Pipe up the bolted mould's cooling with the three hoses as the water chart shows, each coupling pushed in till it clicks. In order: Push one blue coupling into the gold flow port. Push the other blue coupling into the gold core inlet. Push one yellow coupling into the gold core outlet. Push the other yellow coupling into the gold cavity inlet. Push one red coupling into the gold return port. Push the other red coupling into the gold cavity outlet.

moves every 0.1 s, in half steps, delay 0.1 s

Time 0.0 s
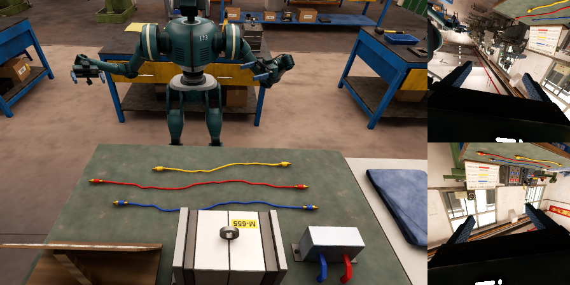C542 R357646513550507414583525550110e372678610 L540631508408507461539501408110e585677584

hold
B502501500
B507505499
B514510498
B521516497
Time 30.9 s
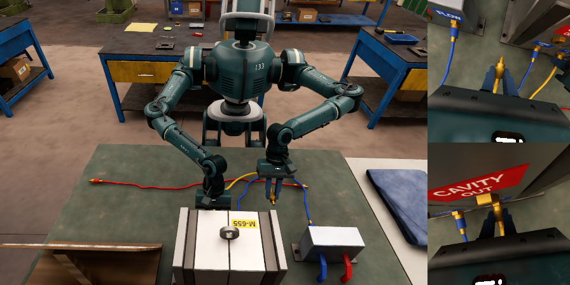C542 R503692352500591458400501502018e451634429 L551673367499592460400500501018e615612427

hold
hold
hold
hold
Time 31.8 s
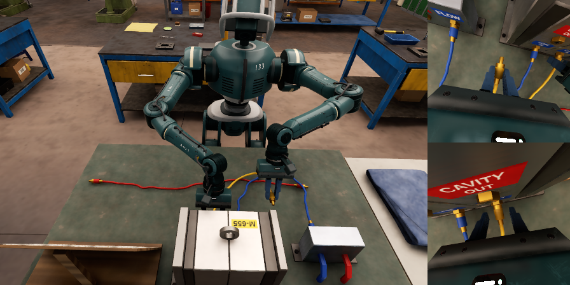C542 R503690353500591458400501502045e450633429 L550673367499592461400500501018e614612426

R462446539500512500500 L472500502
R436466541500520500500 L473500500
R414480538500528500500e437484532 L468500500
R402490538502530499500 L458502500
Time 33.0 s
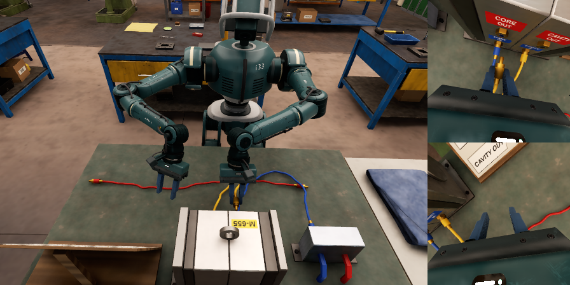C542 R462676373482590462410501544045e420626448 L520674362500592461400500501018e584615422

R498500501
hold
L500500500
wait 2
L506494491
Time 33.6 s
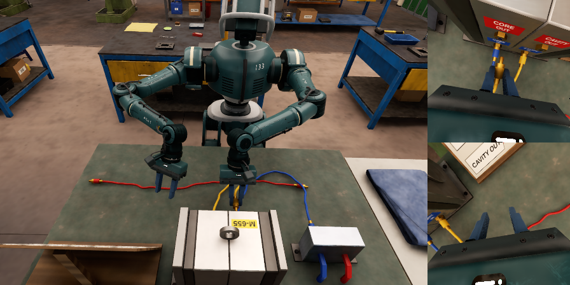C542 R462676374481591462411501545045e419626449 L520674361500592461400500501018e584615422

L513486481
L514486475
L510492476
L502500479
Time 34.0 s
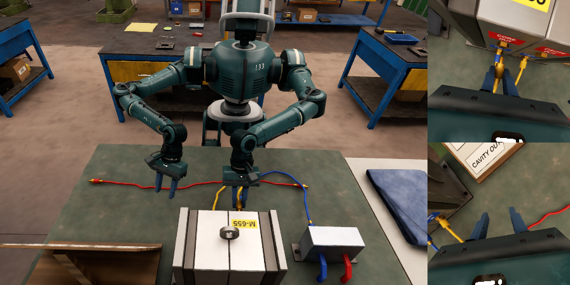C542 R462676374481591462411501545045e419626449 L523672357500592461400500501018e584615422

L500504483
L501506487
L503504490498500501500
L501504492
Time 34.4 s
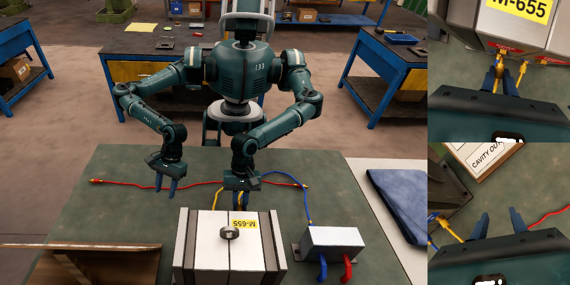C542 R462676374481591462411501545045e419626449 L523673354500592461400500501018e582616423

L501502492
L499500491
L499498491
L499498491
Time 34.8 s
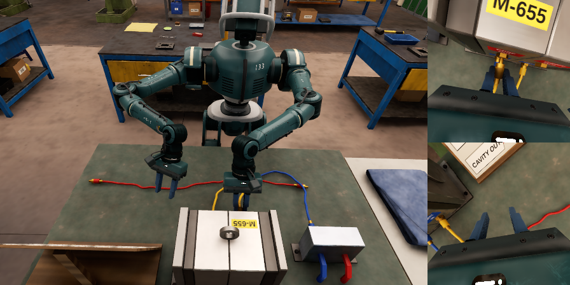C542 R462676374481591462411501545045e419626449 L523673352499592460400500501018e581617423

L499498488
hold
hold
hold
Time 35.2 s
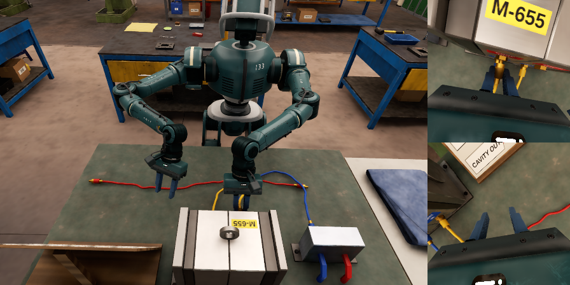C542 R462676374481591462411501545045e419626449 L523673351500592461400500501018e579617423

hold
L500498493
L499498488
L500498486
L498498484
L499498481
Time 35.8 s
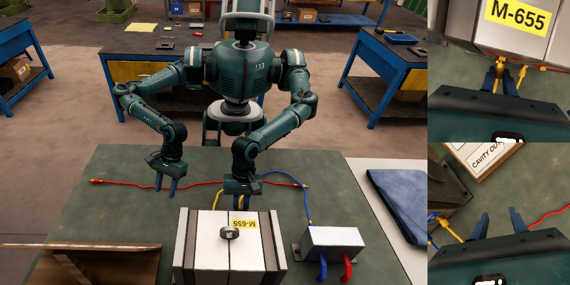C542 R462676374481590462411501545045e419626449 L523673351500592462400500501018e578618423

L499498478
L499496474
L499496474
hold
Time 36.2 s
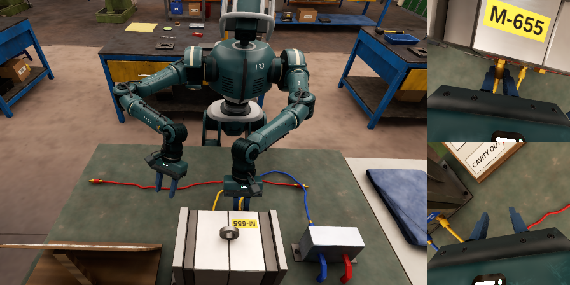C542 R462676374481590462411501545045e419626449 L523673350500593463400501501018e576618423

hold
L498496487
L498498494
L499498498
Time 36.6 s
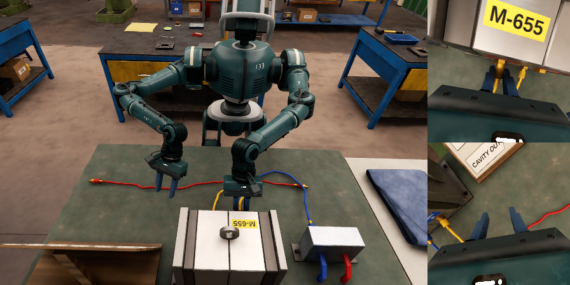C542 R462676374481591462411501545045e419626449 L523673350500593462400501501018e575618423

L500498503
hold
L498498504
hold
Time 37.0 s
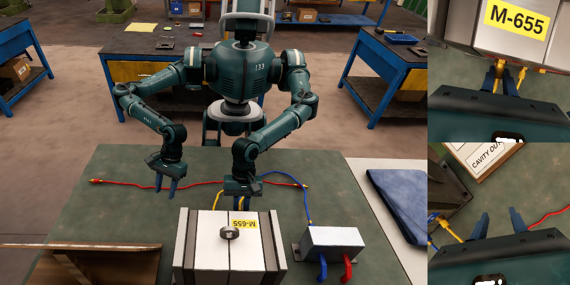C542 R462676373481591462411501545045e419626449 L523673350500592460400500501018e578617423

hold
L501498502
hold
hold
hold
L500500500
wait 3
L500500500500500500527
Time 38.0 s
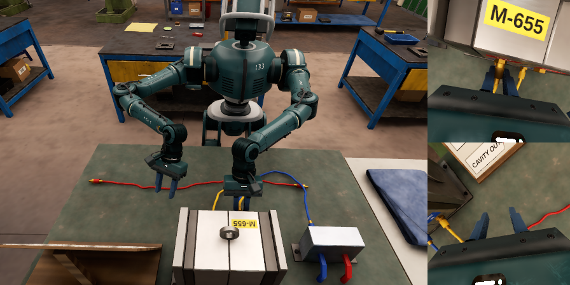C542 R462676374481591462411501545045e419626449 L523673350499592460400500501018e578618423

hold
hold
hold
hold
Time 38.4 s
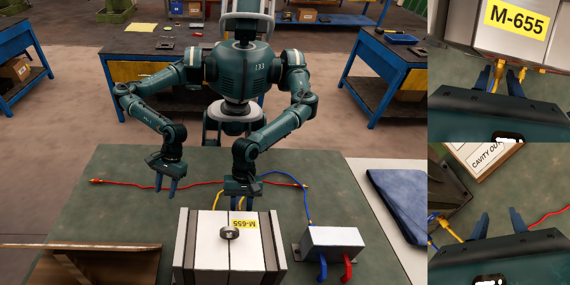C542 R462676374481591462411501545045e419626449 L523673349499592460400500501040e578618423

hold
R496500501500502500500 L501494504
R485500506500506500500 L500472514
R472502512500512500500 L503452525500498500500
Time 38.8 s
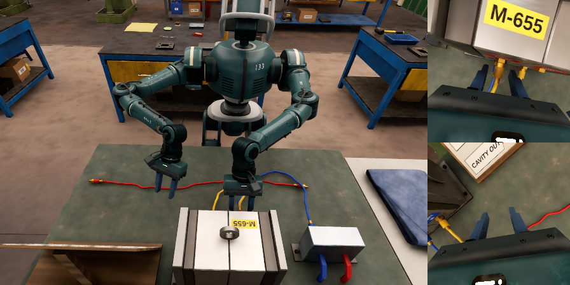C542 R461676374481591462411501546045e419626449 L523672350499592460400500501045e578617423

R457504518500518500500 L514448537500492500500
R445506522501522502500 L526462543502486499500
R437506525501526502500 L536486541502474499500
R436506528500526500500 L540506536500466500500
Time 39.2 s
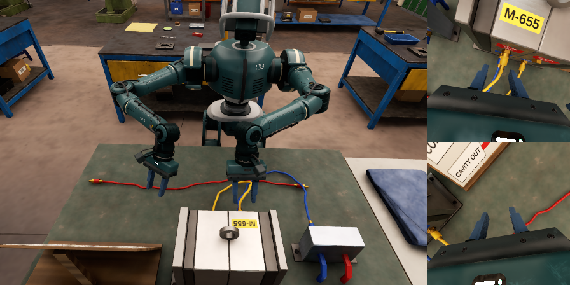C542 R451677377476591465418500557045e416626453 L526663358502592460400500494045e586611423

R436506528500526500500 L545516536500462500500
R436506528500526500500 L549518539502462499500
R436504528498526501500 L552518539502462499500
R436506528498526501500e480492531 L550518540500462497500
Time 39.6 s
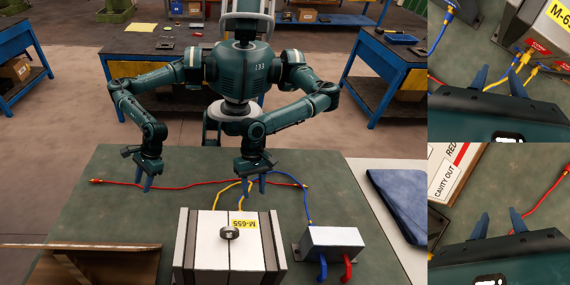C542 R438678383470591470430500572045e411627459 L536666365513592462405500468045e593609423

R435506529501526502500 L552518542500462497500
R435504526501526502500 L550520543500462500500
R436506528500526500500 L550520540500462500500
R436506528500526500500 L549520541502462499500
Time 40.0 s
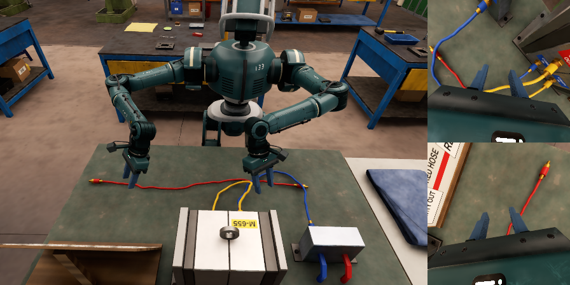C542 R425679389464590476445500583045e407626466 L546670374523591466418500443045e600609424

R436506528500526500500 L549518541502464499500
R436506528498526501500 L549518541502464499500
R438506529498526501500 L550520543500462500500
R436506528500526500500 L549520541500462500500
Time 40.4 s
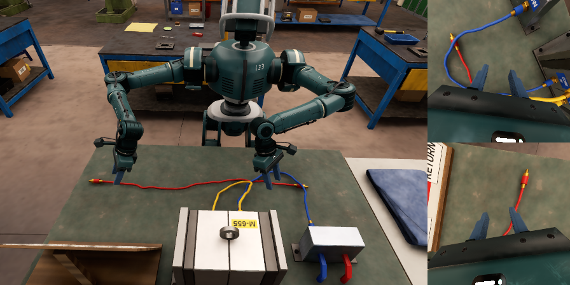C542 R411681394460590483462500592045e404626472 L557674383531591474435500424045e607610425

R436506528501526502500 L549518541500462500500
R438506529501526502500 L549518541500462497500
R439504528500526500500 L547518543500462497500
R441504527500526500500 L547518543502462499500
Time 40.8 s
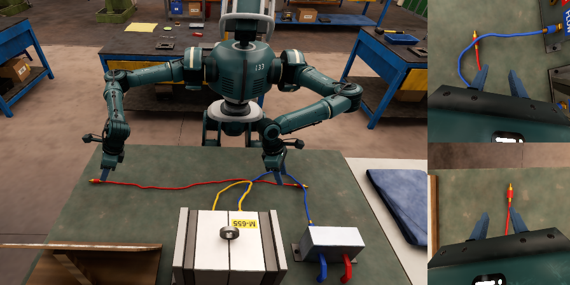C542 R398682400457590491480500598045e402626477 L567678392538591483459500409045e614611426

R455506522498526501500 L546518541500462500500
R467508516500524503500 L543518540500464500500
R470518514 L536518533500466500500
R471528511500504500500 L527520525502470499500
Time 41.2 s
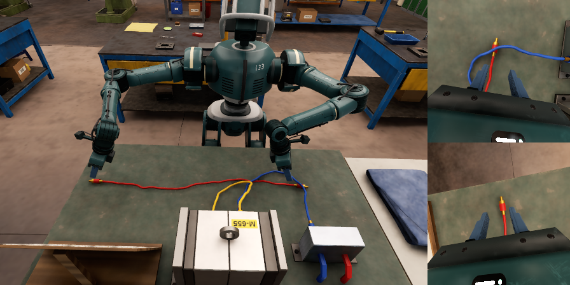C542 R389683404455589499497500600045e402627479 L576681400541591493484500401045e622614429

R480528509e497496507 L521532519502482499500
R492522503 L517540517
R500512500 L511532509500498500500
R500508500 L504518502
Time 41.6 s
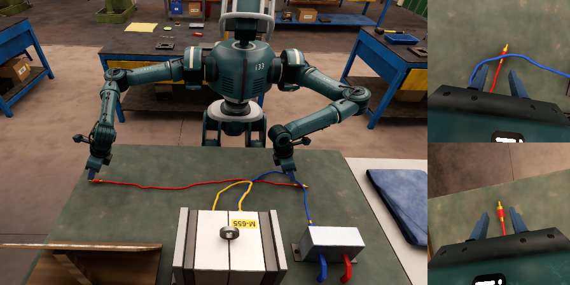C542 R386689406456590499498500600045e401626480 L580688404542591499495501400045e625617430

hold
hold
hold
R500506500500502500489 L492510499500510500487
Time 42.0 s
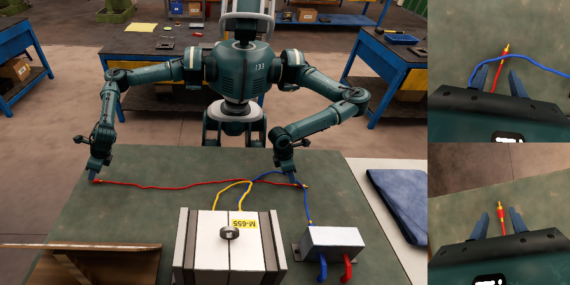C542 R386689406456590499497500600045e401627480 L581689404542591499496500400045e625618430

R500512500500504500500 L485524496500520500500
R500518500500504500500 L483536497500522500500
R500520500500504500500 L486542498500518500500
R500524500500504500500 L493544497
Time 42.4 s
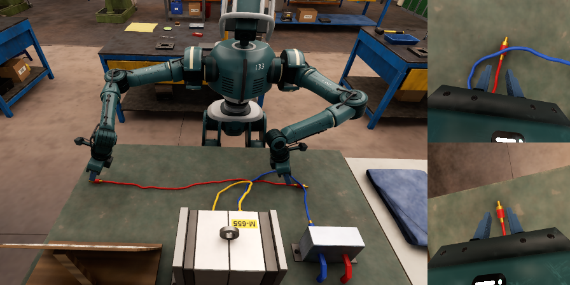C542 R386692406456590500500500600034e402627479 L578695404541591494484501401032e623620429

R498526501500504500500 L502540496
R498526501500504500500 L515526497
R500524500 L522510497498500501500
R500522500 L527502496
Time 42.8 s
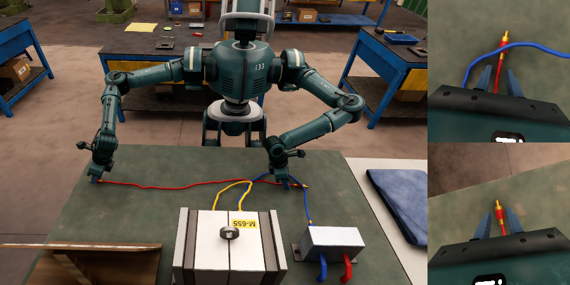C542 R386697406456590501503500600034e402629478 L579702403541591493481500402032e623624429

R500518500 L527500493
R500512500 L527500493
R500508500 L528502495
R500506500 L528502495
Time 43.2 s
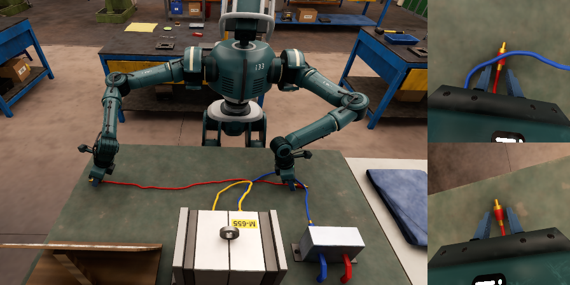C542 R386701406456590501503500600034e403630477 L585702402541591492481500402032e627623431

R500504500 L528502495
R500504500 L524502495
L519502496
R500500500500500500466 L512502496499500498468
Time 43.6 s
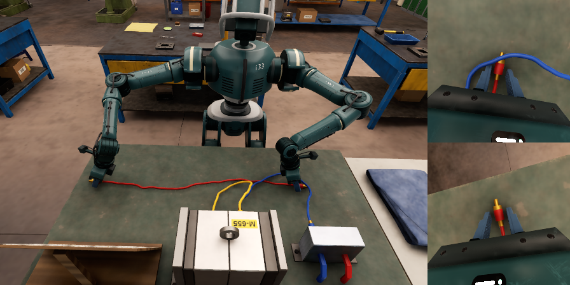C542 R386702406456590501503500600034e403630477 L590702401541591492481500402032e631623433

L506502498
hold
hold
R500500500
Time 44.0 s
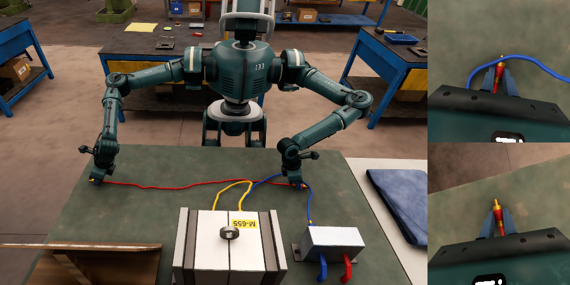C542 R386702406456590501503500600018e403630477 L591702401541591492481500402018e632623434

hold
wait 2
R504474499 L473498504
R509450499500498500500 L448490510e465494478
R524444493500492500500e497492507 L440464513e461480479
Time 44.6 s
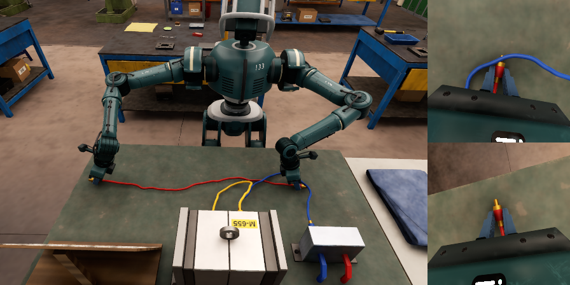C542 R386698406456590501503500600018e403630477 L587702401541591492481500402017e631623433

R542454487500484500500e498490501 L453436509500502500500
R566468483500474500500e501492494 L480424497501504502500
R581476477500468500500e501490492 L506426484501510502500
R592484474500464500500 L517448478500520500500
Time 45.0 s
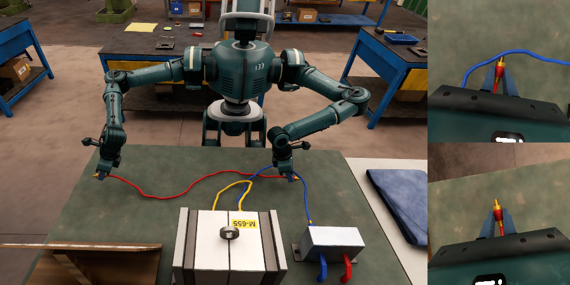C542 R396689403456590495489500599018e402627478 L580689402541591491479500402017e625618430

R598484472500462500500 L515474480500532500500
R598484472500462500500 L514490478500536500500
R598484472500464500500 L514492475500538500500
R599484474500464500500 L515494472499538498500
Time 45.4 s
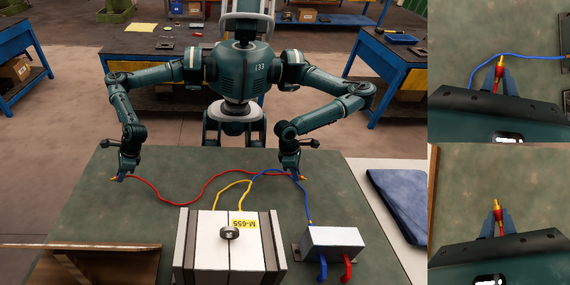C542 R416686398459589483463500593018e403627474 L583683397537591483458500409017e630613433

R599484474500462500500 L516494471499538498500
R599482474500462500500 L518494470500538500500
R599482474500462500500e525494453 L518492470498538501500
R599484474500464500500 L518494470498538501500
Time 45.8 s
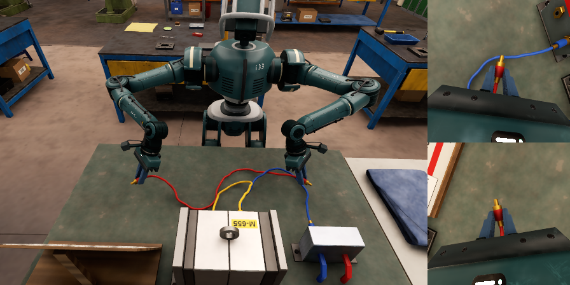C542 R437682393464589472439500580018e407628466 L587682391532591473435500424017e634612436

R599484474500464500500 L516494471500538500500
R599484474502464499500 L516494471500536500500
R600482476500462500500 L516492471500536500500
R600482476499462498500e536496455 L518492473498538501500
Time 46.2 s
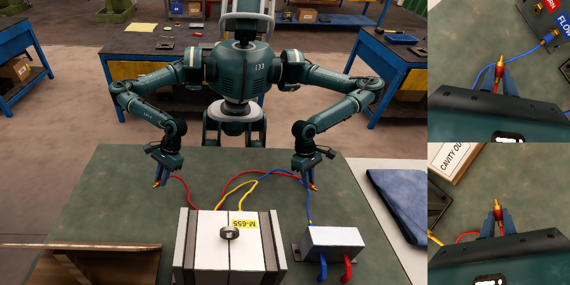C542 R457679387473589465421500561018e413627456 L590681385523591465417500444017e640612441

R600482476499462498500e543492453 L516492471498538501500
R600482476500462500500e546490450 L516494471500538500500
R600484476500462500500 L515496472500538500500e519500521
R600484476500464500500 L514496475500538500500
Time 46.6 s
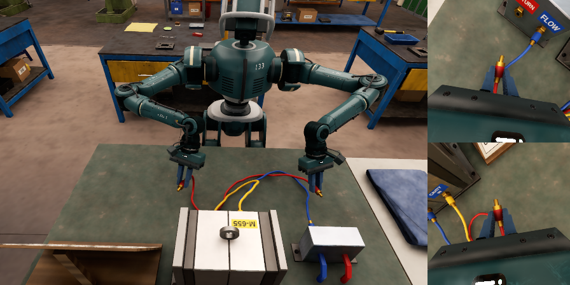C542 R478676383483589458407500537018e422626446 L594680379513591460405500469017e645612445

R600480476499464498500 L512492475497538500500
R591488480500464500500 L508502480499538498500
R579488476500464500500 L507504475500536500500
R563494458500474500500 L508524453501522502500
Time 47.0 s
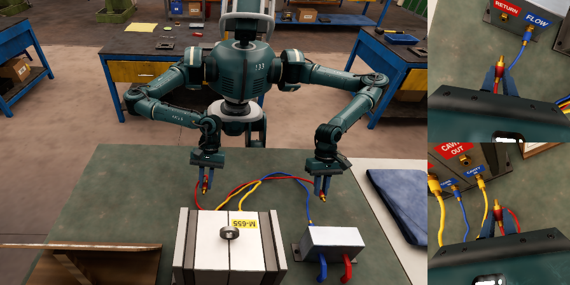C542 R498673378495589455401500512018e432625437 L596679374502591458400500496017e648613448

R546500440499486498500 L509544430500508500500
R525510435 L505552431
R507510444 L499544447
R499506464498500501500 L498526470
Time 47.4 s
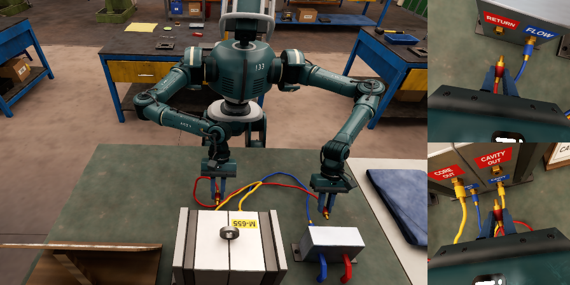C542 R506673367500589455400501502018e442625432 L598688362499591459400500503017e643617443

R499504481 L498512484
R498504494
hold
R497500500
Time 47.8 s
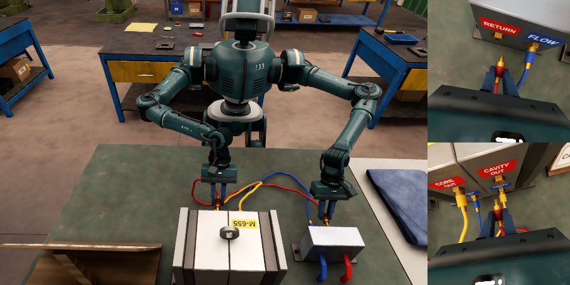C542 R506674363499589455400500502018e445626431 L598691359499591458400500502017e640619440

hold
hold
hold
R491492494 L510492493
R482486486 L520486486
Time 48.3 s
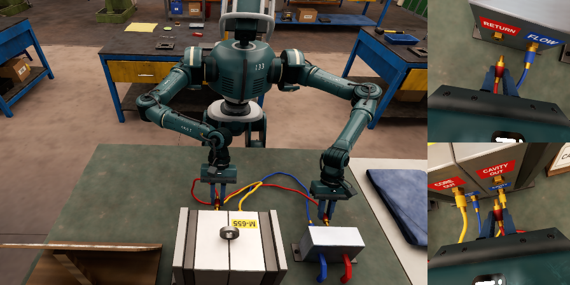C542 R506674363499589455400500502018e445626431 L598690359499591458400500502017e641619440

R481486479 L521486481501498502500
R488492479 L512492479
R495498482 L505500482
R498502484 L502504486
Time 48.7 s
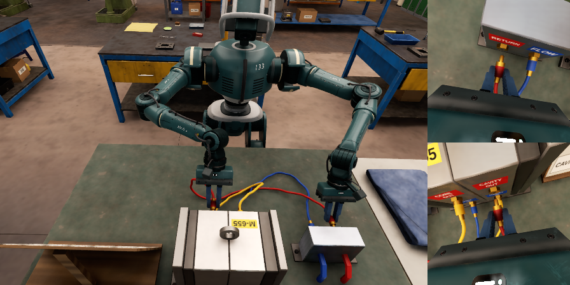C542 R503672359499589455400500502018e444625431 L601688355499591459400499501017e640619440

R499504488 L502506489
R497504490 L500504490
R497504492 L500504490
R500502493 L501502492
